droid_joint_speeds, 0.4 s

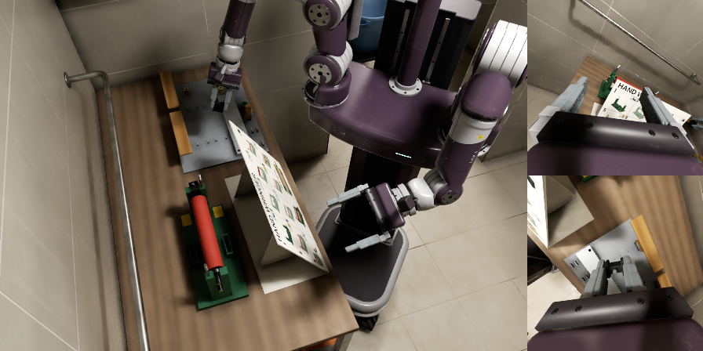R joints 88 6 41 114 60 21 9, 142 -497 223, 31 -13 -94, 41 -88 26, 30. L joints -3 -1 52 114 -50 -61 -147, 446 15 344, 63 -71 -32, -63 -70 34, 94. Torso joints 812. Base. Camera 942 119 1170, -52 -31 -80, -47 88 -3

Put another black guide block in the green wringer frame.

[-0.21, 0.05, -0.03, -0.14, -0.24, 0.07, -0.26, 0.74, 0.00, 0.00, 0.00, 0.00, 0.00, 0.00, 0.00, 0.00, 0.000, 0.000, 0.000, 0.000]
